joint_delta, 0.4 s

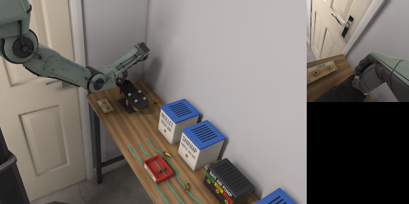R joints 2 41 60 38 -103 -89, 687 102 120, 0 0 -100, -9 100 0, 11, tips 20 41 148, 31 70 150, 8 72 150, -13 48 76. Torso joints 749. Base. Camera -297 -788 1014, 66 43 -62, 60 -79 9

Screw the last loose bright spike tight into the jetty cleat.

R498379716443620822489t501512497i499494498m500494498r500501495 B500500500
